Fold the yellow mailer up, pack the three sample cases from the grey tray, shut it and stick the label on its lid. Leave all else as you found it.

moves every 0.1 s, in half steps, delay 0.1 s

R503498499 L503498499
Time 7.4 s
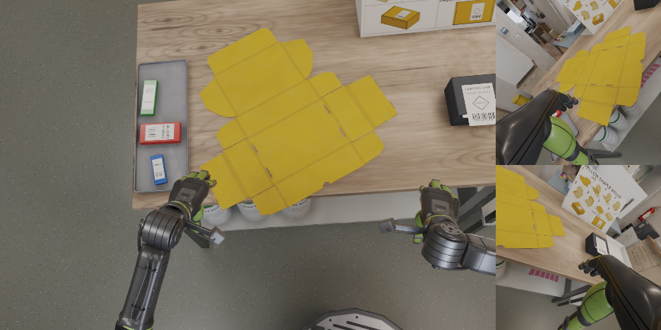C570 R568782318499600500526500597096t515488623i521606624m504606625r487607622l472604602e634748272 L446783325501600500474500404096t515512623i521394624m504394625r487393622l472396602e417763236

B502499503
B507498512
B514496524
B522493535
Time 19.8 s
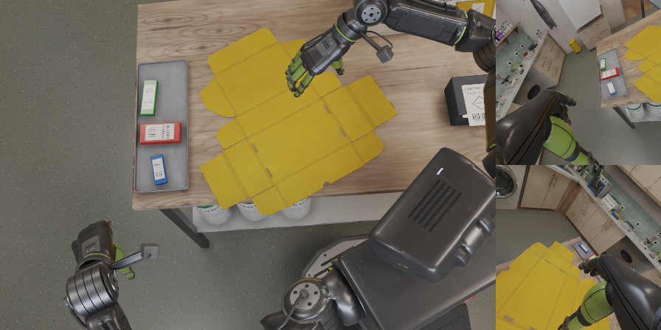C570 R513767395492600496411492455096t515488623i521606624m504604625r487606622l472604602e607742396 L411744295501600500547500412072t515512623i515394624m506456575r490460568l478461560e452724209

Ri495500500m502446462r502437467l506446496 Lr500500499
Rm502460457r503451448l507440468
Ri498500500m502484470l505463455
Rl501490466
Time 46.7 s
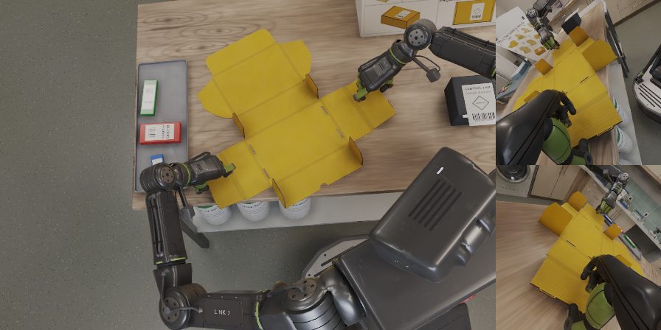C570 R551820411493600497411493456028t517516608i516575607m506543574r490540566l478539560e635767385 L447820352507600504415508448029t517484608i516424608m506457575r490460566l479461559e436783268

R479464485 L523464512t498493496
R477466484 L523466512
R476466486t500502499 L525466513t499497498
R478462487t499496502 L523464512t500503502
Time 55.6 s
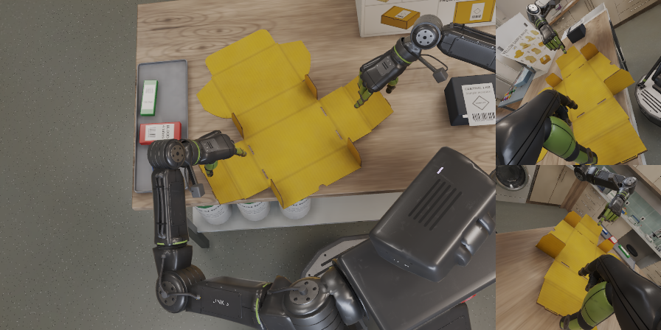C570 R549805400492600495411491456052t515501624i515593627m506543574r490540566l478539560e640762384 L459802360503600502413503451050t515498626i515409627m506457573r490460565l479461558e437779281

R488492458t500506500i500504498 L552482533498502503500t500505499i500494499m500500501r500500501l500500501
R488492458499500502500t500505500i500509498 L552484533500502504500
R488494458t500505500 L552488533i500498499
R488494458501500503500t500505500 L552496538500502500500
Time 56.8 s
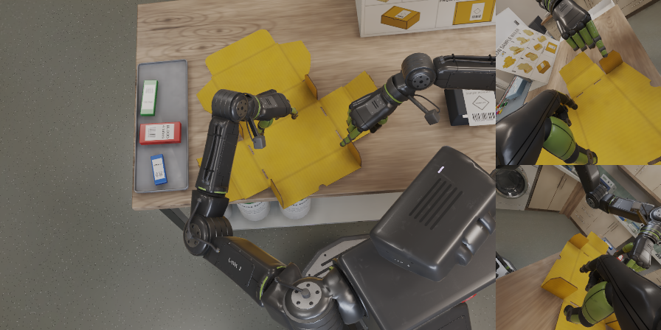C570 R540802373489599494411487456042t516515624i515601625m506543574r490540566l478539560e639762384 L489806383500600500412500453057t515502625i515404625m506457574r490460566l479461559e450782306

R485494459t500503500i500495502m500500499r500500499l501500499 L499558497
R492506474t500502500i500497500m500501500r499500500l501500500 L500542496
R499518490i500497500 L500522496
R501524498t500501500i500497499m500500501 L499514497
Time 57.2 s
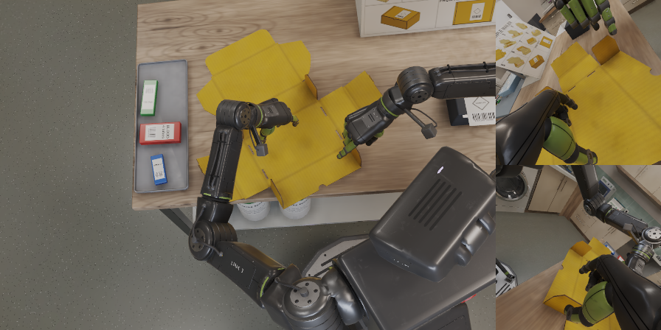C570 R538802366488599494411487456039t516517624i515597626m506544574r490540566l479539559e638764385 L489817383500600500412500453057t515502625i515404625m506457574r490460566l479461559e451786303

R501524498i500496500 L500514500
R499524497i500496500r501500500 L501514498
R499524497t500501500i500495500 L499514497
R499524497 L499514497
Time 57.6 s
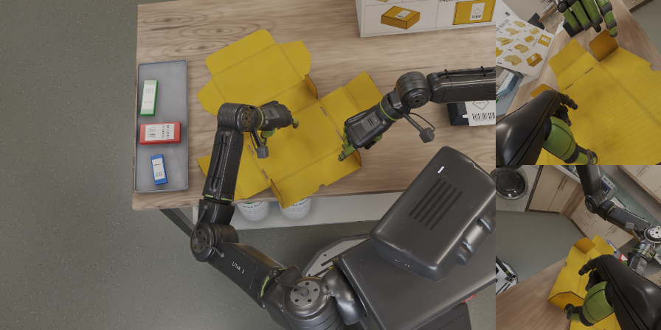C570 R538808366488599494411487456036t516517624i515592626m506544575r490540566l479539560e638766384 L489820383500600500412500453057t515502625i515404625m506457574r490460566l479461559e452787303

R501520498i500496500 L499512497
R501512498t500496500i500495500 L501508498
Ri500495500 L501506498
R499498497i500495500 L499506497
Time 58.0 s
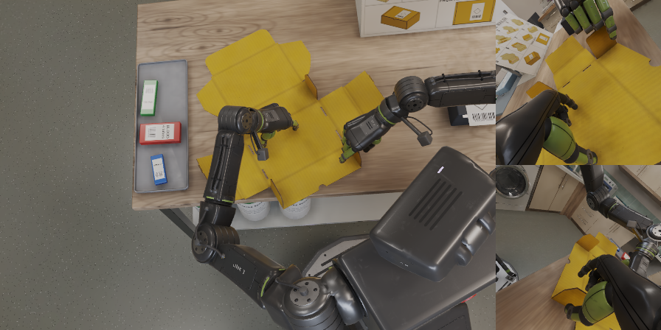C570 R538812366488599494411487456034t516516624i515586625m506544575r491540566l479539560e638767383 L489823383500600500412500453057t515502625i515404625m506457574r490460566l479461559e452788303

Ri500495500 L499506497
Ri500495500 L499508497
Ri500495500 L499512497
R498498499i500495500 L499514497
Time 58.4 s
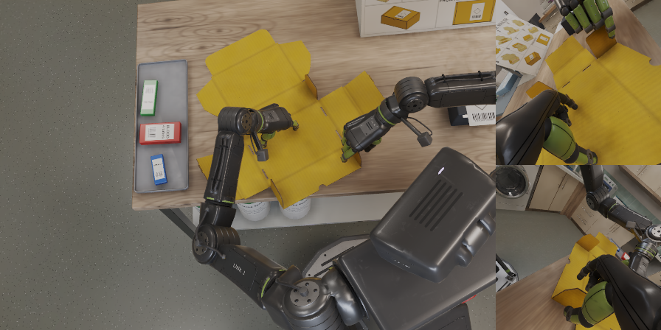C570 R538812366488599494411487456033t515514624i515580625m506544575r491540566l479539560e638767383 L489823383501600501412501453057t516502625i515404625m506457574r490460566l479461559e452789302

Ri500495500 L499518497t499500499
Ri500495500 L499520497
Ri500495500 L498522496i499499500
Ri499495500 Lt499499500
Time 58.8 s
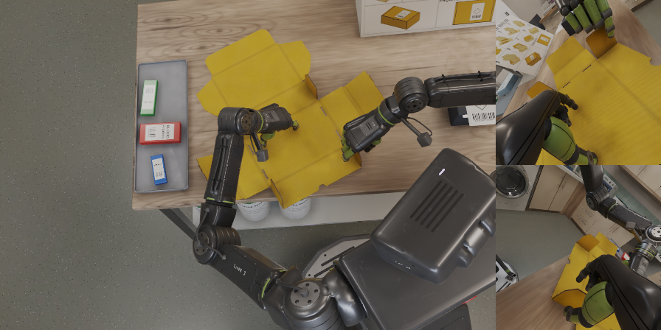C570 R537812366488599494411487456030t515514624i516574626m506544575r491540566l479539560e638768383 L489823384502600502412502453058t516503624i516405625m506457574r490460566l479461559e453789302

Ri499495500
Ri500494500 Lt499499501
Ri500494500
Ri500494500 Lt498498501
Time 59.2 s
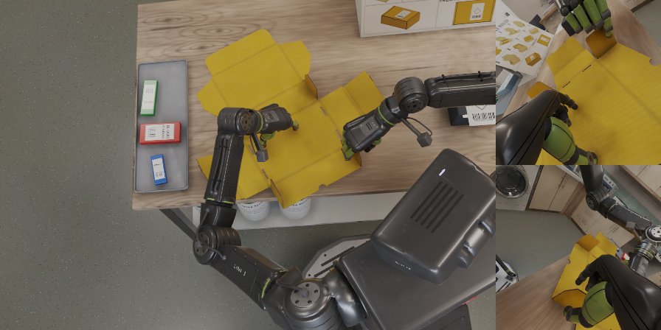C570 R538812366488599494411487456027t515514624i515567626m506543574r491540566l479539560e638768383 L489823384501600501412502453057t516503624i515405625m506457574r490460566l479461559e453789302

Ri500494500
R497500501i501494500 Li499498500
Ri501494500
Ri501494500 L498524496
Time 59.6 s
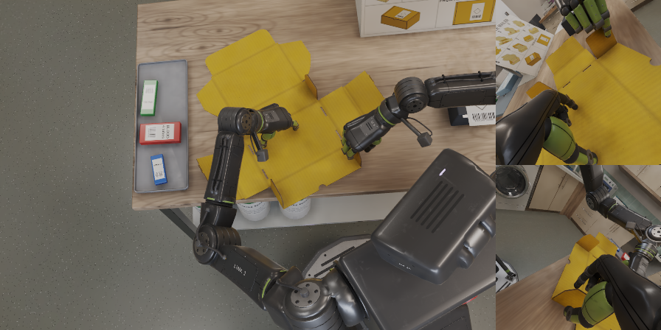C570 R537812366488599494411487456023t515514624i516560626m506543574r491540566l479539560e637768383 L489823383501600501412502453057t515503625i515405626m506457574r490460566l479461559e453789302

Ri501494500 Li499499500
Ri501494499 Lt500493501i500506501m500500499r500500499l500500499
Rt500510499i501493497m500500499r500500499 Lt500486501i500513501m500500497r500500497l500500497
Rt500505500i500499500m500500499 Lt500479501i501520501l501500497
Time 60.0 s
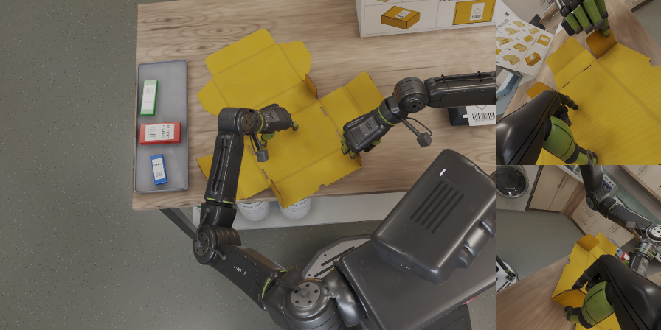C570 R537812366488599494411487456019t516514624i517552625m506543574r491540566l479539560e637768383 L489823383501600502412502453057t515503625i515405626m506457573r490460565l479461559e453789302

Rt500507500i500500501m500501500 Lm500500497r500500497
Rt500506500m500500501r499500500 L498524496t500481501i500518501m500500497r500500497l501499498
Lt500488500i500513500m500500497l501499498
Rt500506500 Lt500493500i500508500m500500497r500500497l500500498
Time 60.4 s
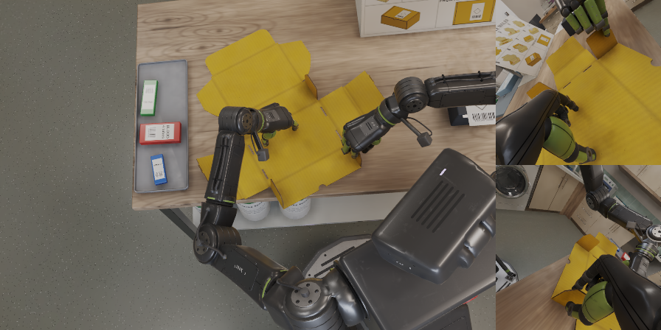C570 R538812366488599494411487456009t516524624i517551626m506544574r490540566l479539560e638768383 L490823384501600501412502453049t515497625i515409627m506456569r490460561l479460555e453788303

Rt499506500 Lt500496500i500504500m500500497l500500498
Rt499505500 Lt500499500i500502500m500500497r500499497l500500498
Rt500505500 Lt501500500i500501500m500499498r500499499l500499499
Rt500505500 Lt500502500i500499500m500499500r499498500l500499500
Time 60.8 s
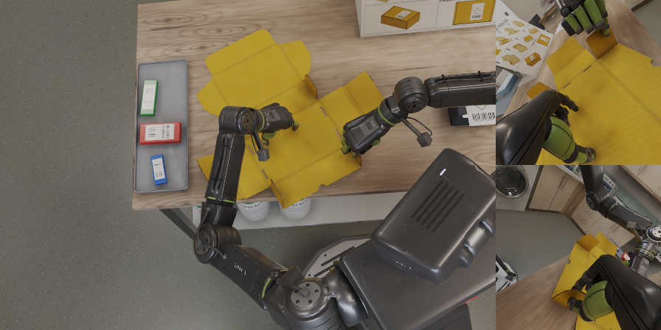C570 R537812366488599494411487456002t515530624i517551626m506544575r490540566l479539560e637768383 L490823384501600501412502453049t515496625i515409626m506456565r490460558l479460553e453788303

Rt500505500 Li500498500m500500503r499499502l500500502
Rt500505500 Lt500503500m500501504r500500503
Rt500505500 Lt500504500i500497500m500501504l500501503
Rt501506498i501493497m500500499 Lm500500503r500501502
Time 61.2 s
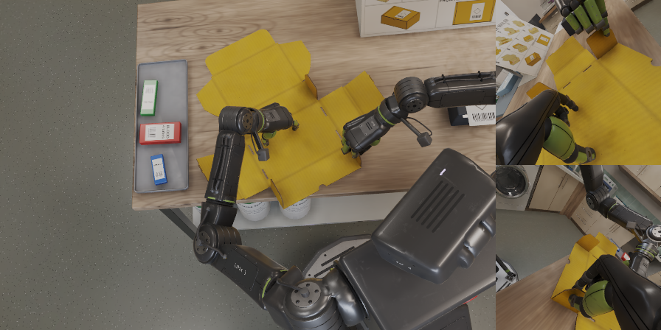C570 R537812366488599494411487456000t515535624i517551626m506544575r490540566l479539560e637768383 L489823384501600501412501453049t515496625i515409626m506457568r490459561l478460555e453788303

Rt501513495i502484493m500500497r500500497l500500498 Lr500500502l501500502
Rt502521491i504476488 Lm500500502r500500502
R502498501t504533483i504467479m500500497r500500497l501500497 Lt500505499l500500501
Rt504537480i502465477m500500497r500500497 Li500496499r500500501l500500501
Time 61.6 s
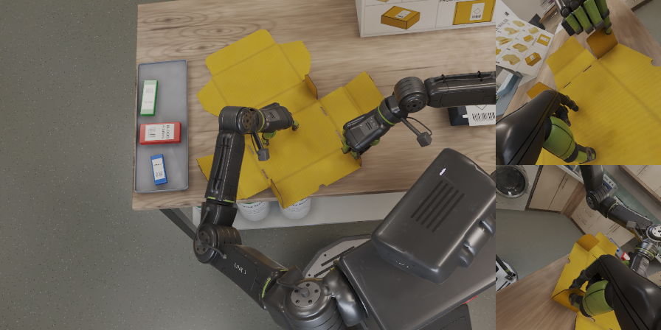C570 R537812366488599494411487456000t516536624i520548625m506544572r490540563l479539558e638768383 L489823384501600501412502453049t515496625i515409626m506457571r490459563l479460557e453788303

R502498501i506465476m500500497l501501498 Lm500500501
R501500503m500500497r500500497l500500498 Lr500500501
Rt507535480m500500497l500500498
Rm500500497r500501497l500500498
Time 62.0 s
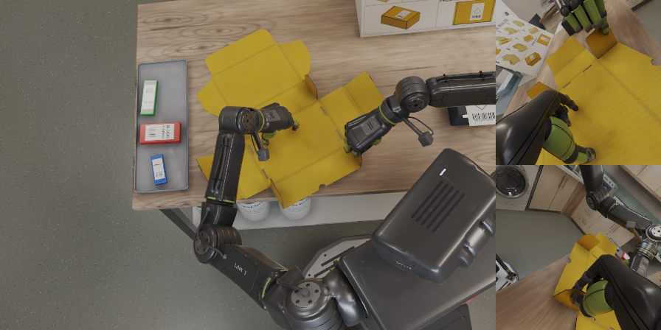C570 R538812366488599494411487456000t514537623i517548625m506544568r490540560l479540555e638767383 L489823384501600501412501453049t515497625i515409626m506457572r490459564l479460558e453788303

hold
Rt507535481m500500497r500501498l500501498 Ll500500501
R496496502
R485490510
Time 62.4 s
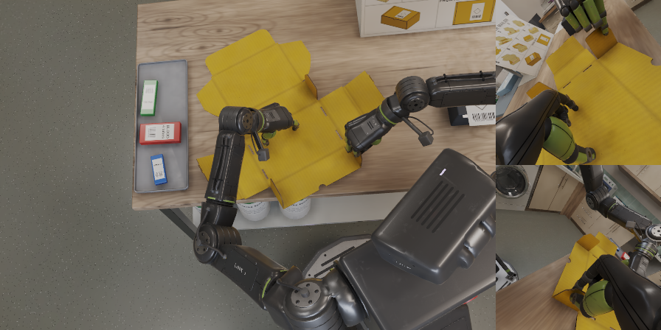C570 R538812366488599494411487456000t514537623i517548625m506544564r490541557l478541552e638767383 L489823384501600501412501453049t515496625i515408626m506457573r490459565l479460559e453788303

R474482517m500501499r500501499l500501499
R472480528
R475482534
R476484537i507466477r500501499
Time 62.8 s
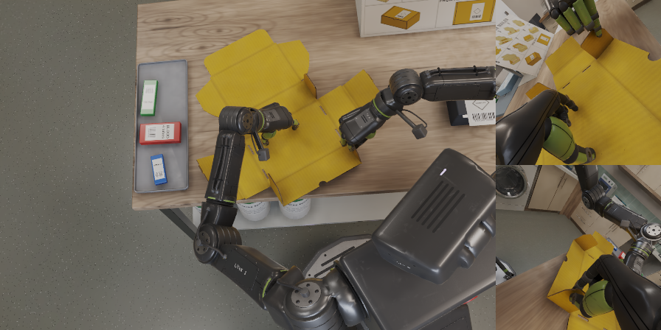C570 R534809371489599493411487456000t515536623i518547624m506545563r490542556l478541551e634767386 L489823384500600502412501452049t515497625i514408625m506457573r490459565l478460559e453788303

R474488536e479494511
R473492538e479494511
R473498538
R476506537
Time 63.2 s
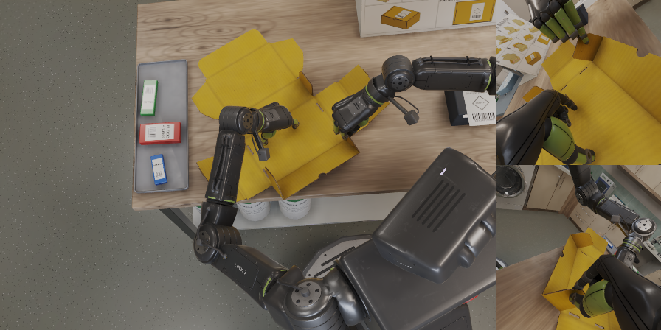C570 R530807379489599493411487456000t515537623i518548624m506545563r490543556l478542551e629767388 L489823384500600502412501452053t513499624i513405625m506457573r490459565l478460559e453788303

R476514537
R479524536
R482530531
R489530522
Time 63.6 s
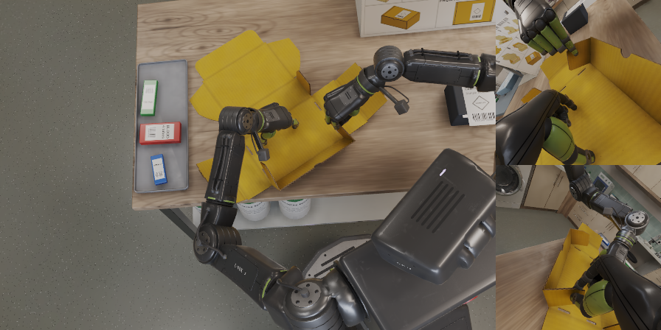C570 R525809386488599494411486456000t514538623i518548625m506545563r490543556l478542551e624768389 L489823384500600502412501452053t513499624i513405625m506457573r490459565l478460559e453788303

R497526510
hold
R505516496
R510508487
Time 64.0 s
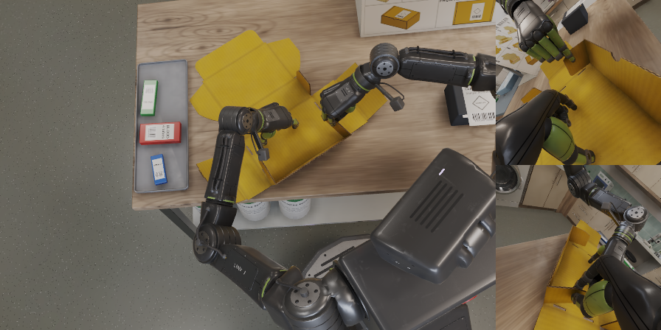C570 R524810387487599494411486456000t512539623i518548625m506545563r490543556l478542551e623769389 L489823384500600502412501452053t513499624i513405625m506457573r490459565l478460559e453788303

R516502477t510534482
R520496470
R521492464
R523492460
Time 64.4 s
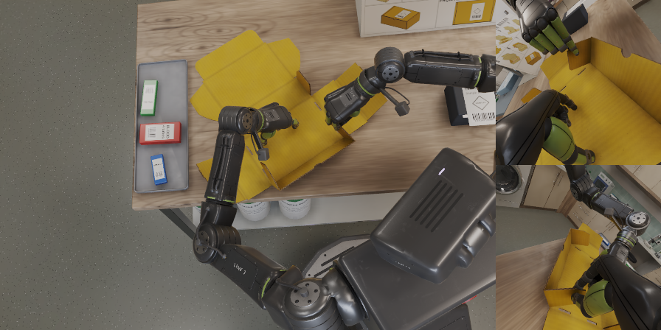C570 R528808382488599495411487456000t512538623i518548625m506545563r490543556l478542551e627768388 L489823384500600502412501452054t513499624i513405625m506457573r490459565l478460559e453788303

R521492461
R511494474t512534482i508465477
R503494488
hold
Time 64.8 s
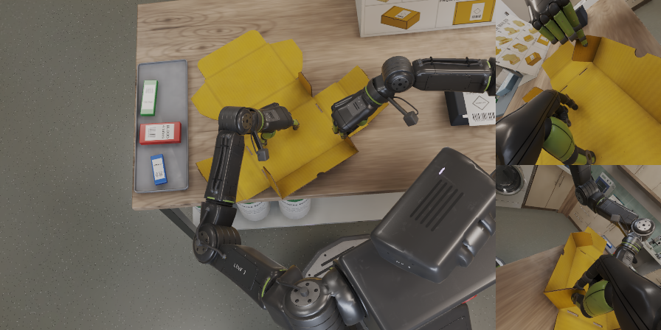C570 R530808377488599495411487456000t512539623i517549625m506545563r490543556l478542551e630767387 L489823384501600502412502453054t513500624i516406625m506457573r490459565l478460559e453789303

hold
R500494496t509525489i506473485
R501494494t503508498i502492497
R501494494t500499500i500501500
